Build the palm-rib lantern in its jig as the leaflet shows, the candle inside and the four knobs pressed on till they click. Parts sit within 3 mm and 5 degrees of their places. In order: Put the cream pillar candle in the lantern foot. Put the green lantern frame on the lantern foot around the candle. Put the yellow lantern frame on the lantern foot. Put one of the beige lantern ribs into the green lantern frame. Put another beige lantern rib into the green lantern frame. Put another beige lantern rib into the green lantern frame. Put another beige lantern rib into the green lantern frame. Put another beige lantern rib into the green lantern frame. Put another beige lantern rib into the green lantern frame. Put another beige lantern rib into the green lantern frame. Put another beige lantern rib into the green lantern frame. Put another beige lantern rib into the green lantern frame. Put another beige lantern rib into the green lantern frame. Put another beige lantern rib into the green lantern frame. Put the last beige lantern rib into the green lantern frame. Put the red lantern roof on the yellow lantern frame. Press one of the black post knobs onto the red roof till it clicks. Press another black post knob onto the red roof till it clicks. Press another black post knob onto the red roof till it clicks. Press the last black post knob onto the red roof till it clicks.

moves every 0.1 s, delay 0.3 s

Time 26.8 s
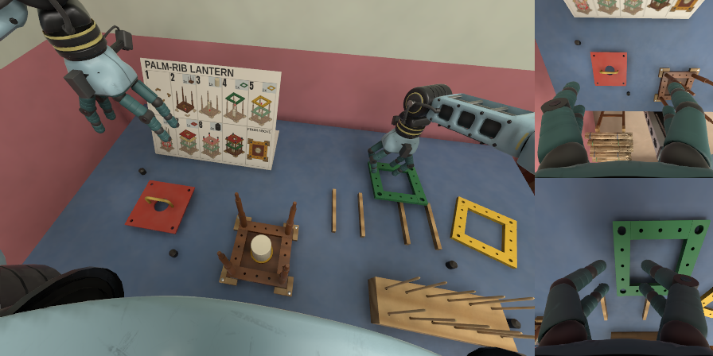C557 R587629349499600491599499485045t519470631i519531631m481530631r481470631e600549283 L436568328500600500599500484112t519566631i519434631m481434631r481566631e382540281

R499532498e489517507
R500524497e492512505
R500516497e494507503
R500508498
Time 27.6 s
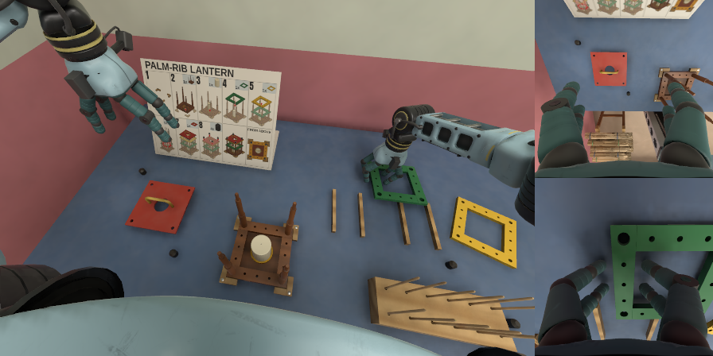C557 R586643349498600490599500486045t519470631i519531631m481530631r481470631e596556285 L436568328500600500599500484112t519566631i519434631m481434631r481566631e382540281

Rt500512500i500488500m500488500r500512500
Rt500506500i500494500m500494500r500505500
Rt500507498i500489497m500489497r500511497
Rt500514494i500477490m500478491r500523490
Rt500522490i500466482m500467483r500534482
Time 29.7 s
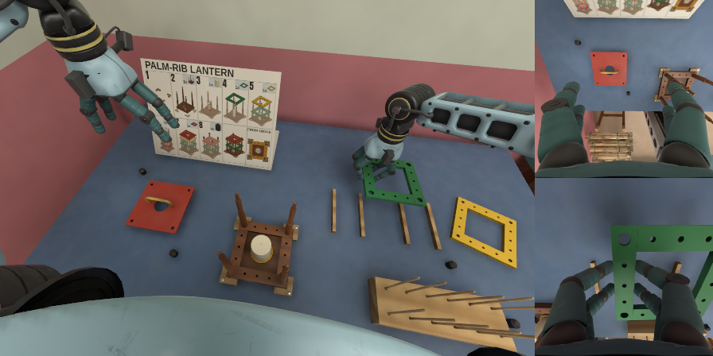C557 R567621338499600493599500486021t518482630i519519631m481519631r481482631e604541279 L436568328500600500599500484112t519566631i519434631m481434631r481566631e382540281

R449462469500500500500
R449462469
R449462469500501500500
R449462469500501500500
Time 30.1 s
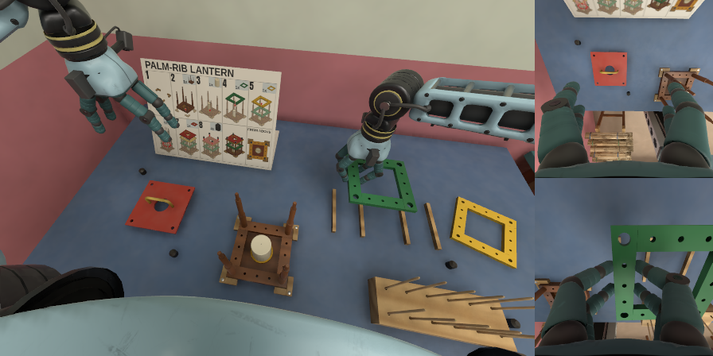C557 R551609328499600495599500486021t518482630i519519631m481519631r481482631e603533278 L436568328500600500599500484112t519566631i519434631m481434631r481566631e382540281

R447467468
R446474467501500500500
R443483466e463483515
R441491464501500499500e458484516
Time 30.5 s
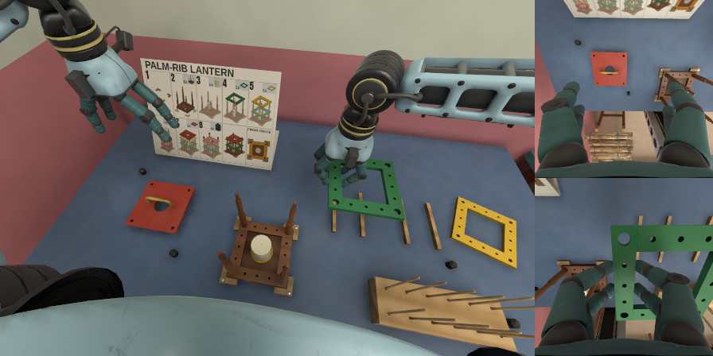C557 R534596319500600496599500485021t518482630i519519631m481519631r481482631e598526280 L436568328500600500599500484112t519566631i519434631m481434631r481566631e382540281

R440496464e453486516
R439498463501500500500
R440499463
R440500463501500501500
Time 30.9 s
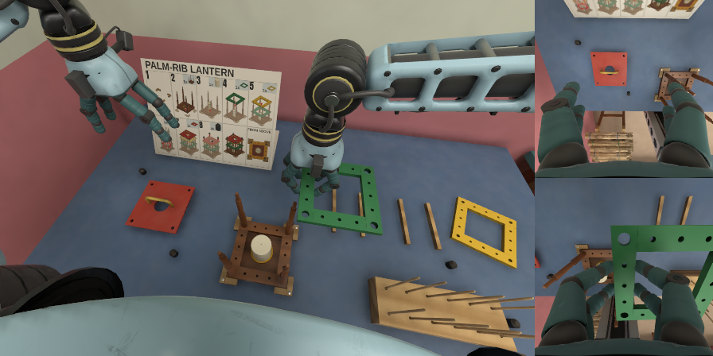C557 R516590308500600497599499485021t518482630i519519631m481519631r481482631e587520285 L436568328500600500599500484112t519566631i519434631m481434631r481566631e382540281

R442502465
R446503467501501500500
R456505473
R467505479
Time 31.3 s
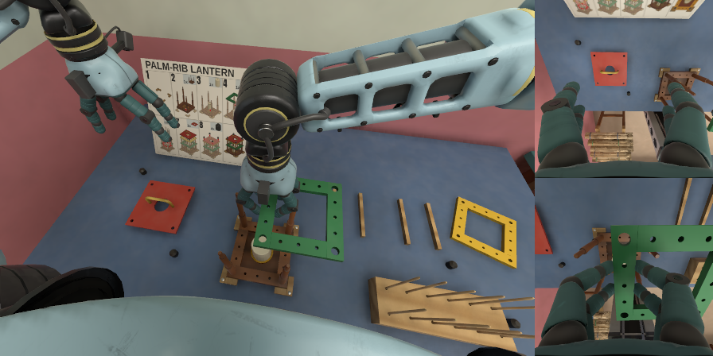C557 R497589297501600498599499485021t518482630i519519631m481519631r481482631e570517289 L436568328500600500599500484112t519566631i519434631m481434631r481566631e382540281

R481503487
hold
R498500497
hold
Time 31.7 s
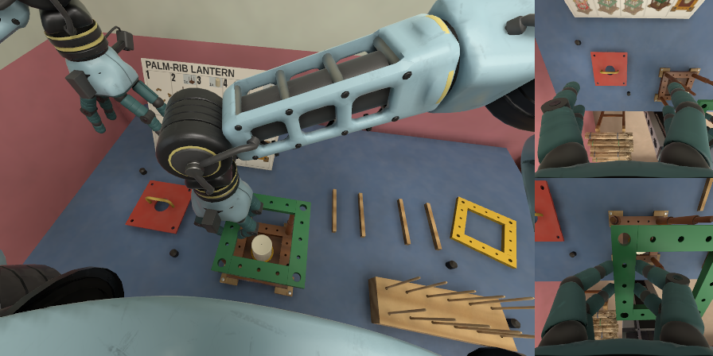C557 R482591288502600499599498484021t518482630i519519631m481519631r481482631e555516290 L436568328500600500599500484112t519566631i519434631m481434631r481566631e382540281

Rt500520492i500466482m500467482
hold
hold
hold
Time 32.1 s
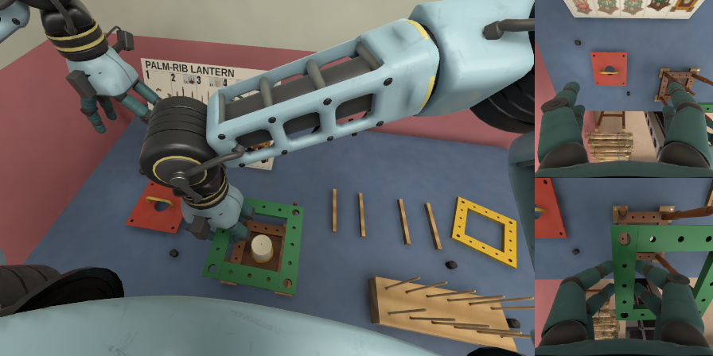C557 R479591286501600499599499484021t518482630i519519631m481519631r481482631e552517290 L436568328500600500599500484112t519566631i519434631m481434631r481566631e382540281

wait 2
R502501509501499499500
R504503518501499498500
R504506522
R504506518
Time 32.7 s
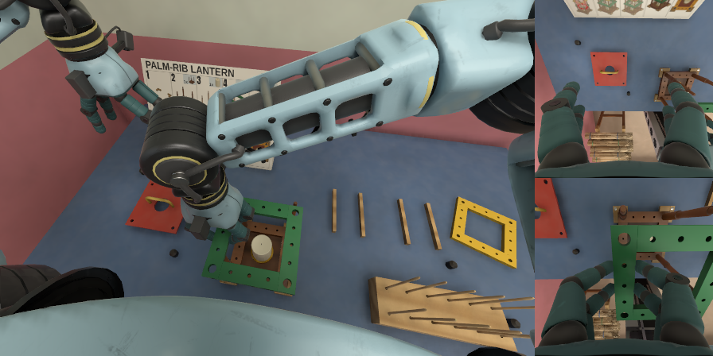C557 R479591286501600499599499484021t518482630i519519631m481519631r481482631e552517290 L436568328500600500599500484112t519566631i519434631m481434631r481566631e382540281

R502505511
R502503504
R501505500
R501508498
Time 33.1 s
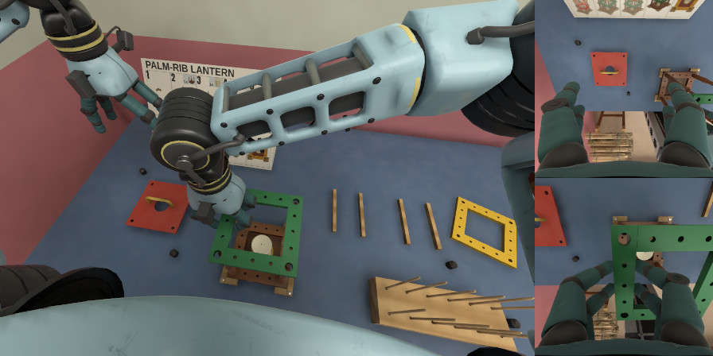C557 R480593293503600500599497485021t518482630i519519631m481519631r481482631e552518290 L436568328500600500599500484112t519566631i519434631m481434631r481566631e382540281

R501514499
R501518499
R501516499
R501511499
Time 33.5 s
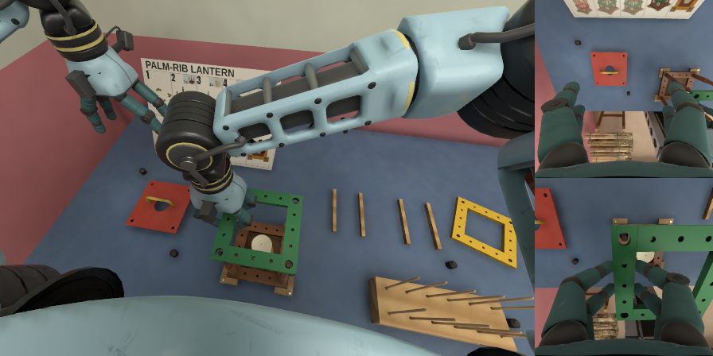C557 R480595294503600500599497485021t518482630i519519631m481519631r481482631e552519291 L436568328500600500599500484112t519566631i519434631m481434631r481566631e382540281

R501506499
R501505499
R501505499
R501504499
